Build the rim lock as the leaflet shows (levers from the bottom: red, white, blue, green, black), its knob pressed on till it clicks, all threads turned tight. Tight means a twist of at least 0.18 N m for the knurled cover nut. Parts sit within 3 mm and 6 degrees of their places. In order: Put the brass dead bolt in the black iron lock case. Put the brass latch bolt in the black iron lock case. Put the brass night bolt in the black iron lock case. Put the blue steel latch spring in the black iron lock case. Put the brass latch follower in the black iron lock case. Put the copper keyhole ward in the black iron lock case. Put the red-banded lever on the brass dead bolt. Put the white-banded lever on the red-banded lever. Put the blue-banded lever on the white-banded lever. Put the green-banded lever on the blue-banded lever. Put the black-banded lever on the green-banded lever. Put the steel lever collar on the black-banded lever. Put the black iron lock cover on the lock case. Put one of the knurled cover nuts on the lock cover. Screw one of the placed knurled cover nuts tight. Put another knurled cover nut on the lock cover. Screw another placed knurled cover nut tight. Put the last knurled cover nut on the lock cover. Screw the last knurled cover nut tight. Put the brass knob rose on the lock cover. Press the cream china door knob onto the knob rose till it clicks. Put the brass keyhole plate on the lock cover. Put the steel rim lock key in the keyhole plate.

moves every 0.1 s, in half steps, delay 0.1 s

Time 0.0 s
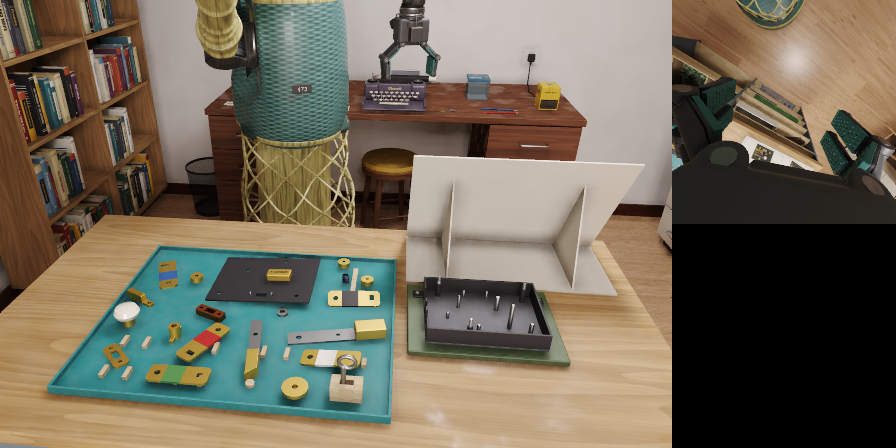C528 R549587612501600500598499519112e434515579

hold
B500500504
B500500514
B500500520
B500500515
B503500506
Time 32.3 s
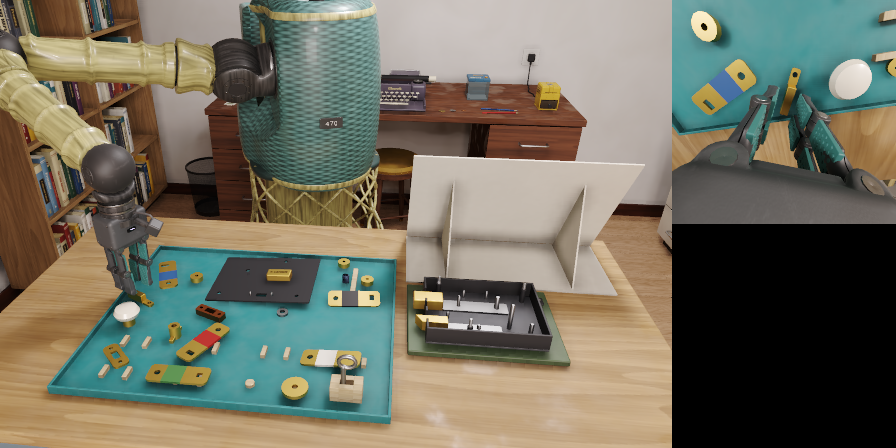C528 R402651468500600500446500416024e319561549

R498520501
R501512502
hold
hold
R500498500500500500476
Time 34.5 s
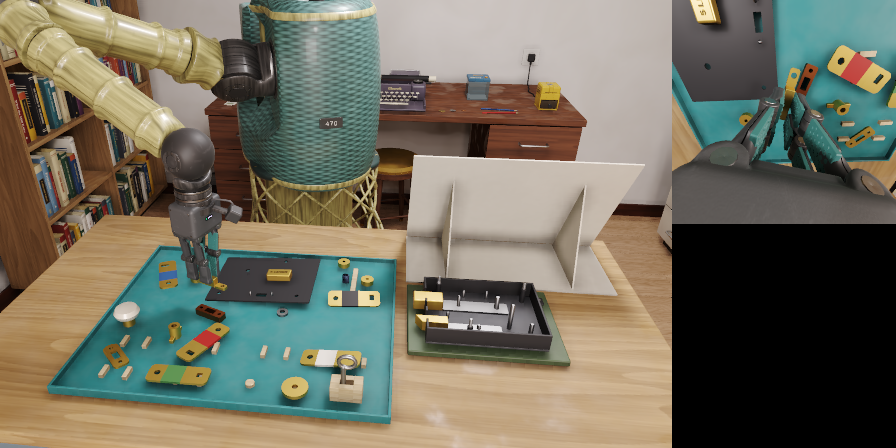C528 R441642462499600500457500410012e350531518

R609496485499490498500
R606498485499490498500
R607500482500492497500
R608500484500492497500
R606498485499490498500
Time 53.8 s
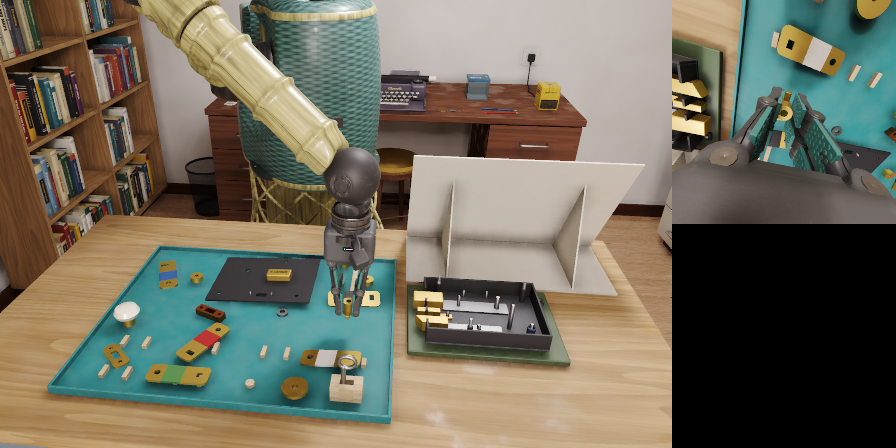C528 R509642439499600500401499513015e422515489

R607490499
R607488499
R607488499
R608490501
R610490500
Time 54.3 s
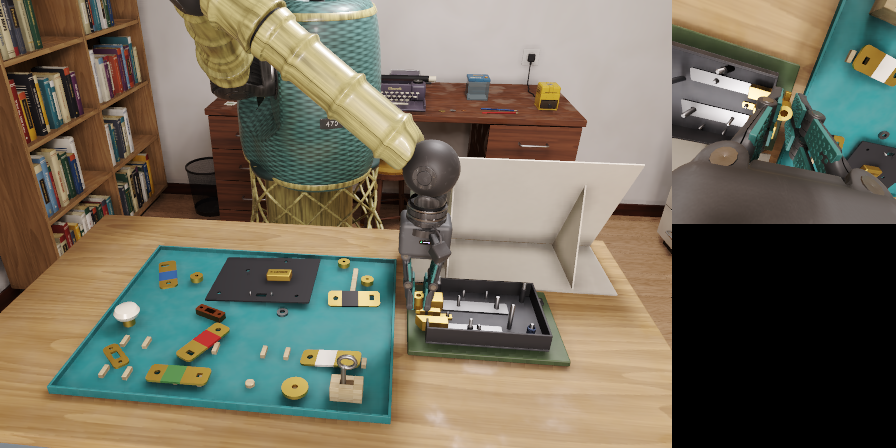C528 R539639440500600500401500513015e445519487

R607490499
R608490501e588522507
R606492501e589526508
R596494501e580530507
R573498500500498500500e560526507
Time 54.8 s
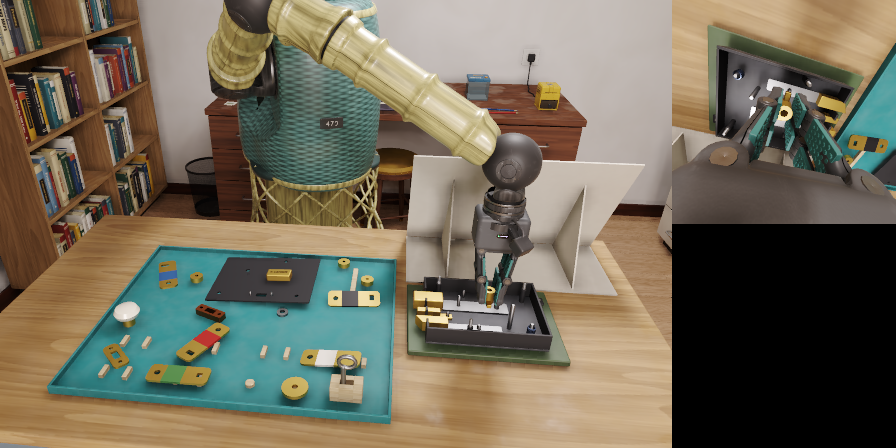C528 R569637440499600500401499513015e470526487

R547500499
R523498500
hold
hold
hold
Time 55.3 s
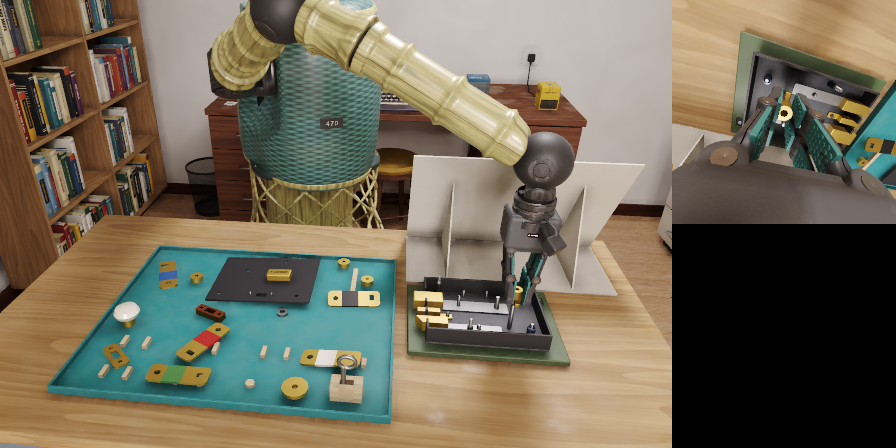C528 R578636440499600500401499512015e480530489

R500510500500500497500
R501522502
R498528501
R500532500
R501540502
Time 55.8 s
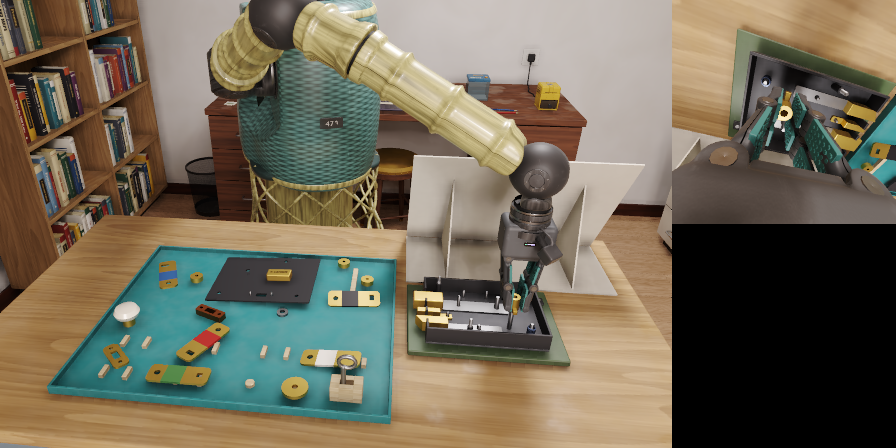C528 R578641440501600500401501512015e479532488

R500544500
R500542500
R500532500
R500516500
hold
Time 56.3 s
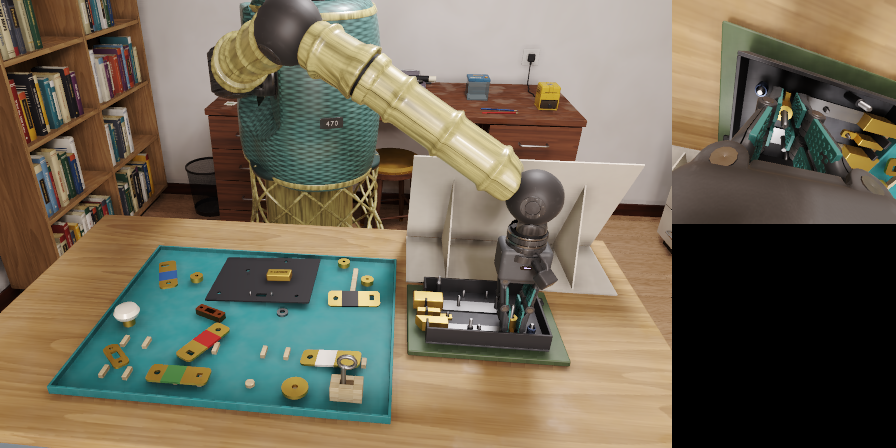C528 R578652440501600500401501512015e481539486

hold
hold
R498502501500500500510
hold
hold
hold
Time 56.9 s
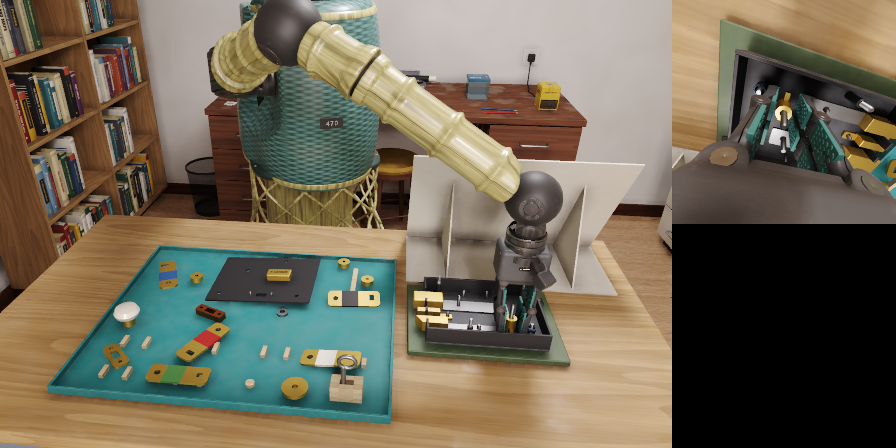C528 R578652440501600500401501512025e481539486

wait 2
R500476500
R500454500
R498440501
R490440503500500500540
R456458505500504500540e460452507
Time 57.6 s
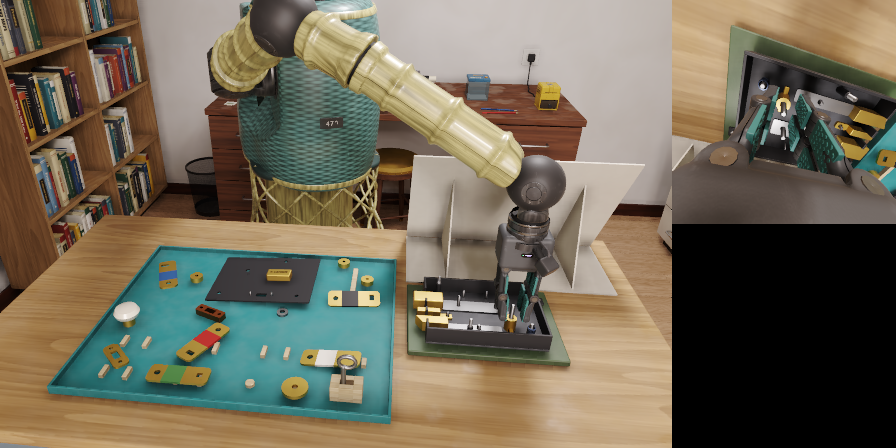C528 R578644440501600500401501512025e479534487

R420480510500508500540
R398496514500508500523
R392508513500508500500
R394512515501508502500
R394512515501508502500
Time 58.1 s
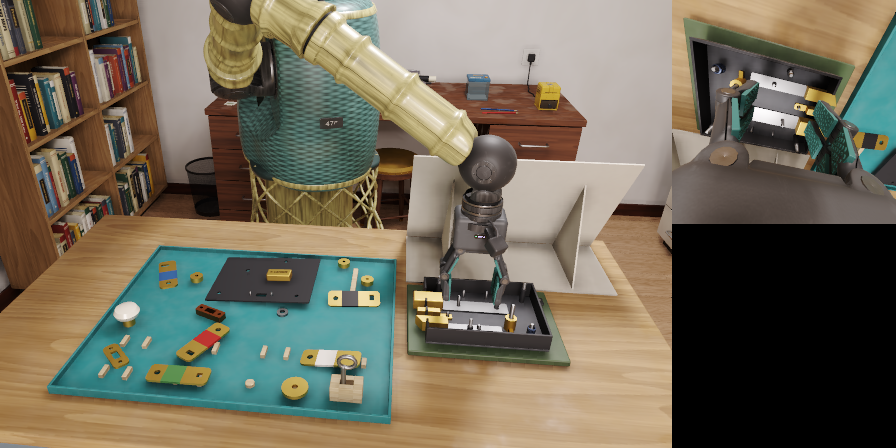C528 R556639443501600499402502518072e461521487

R392510516501508502500e423470508
R392510516503508500500e426472511
R394510515501508502500e423474511
R395510514501508502500e424478512
R392512516501508502500
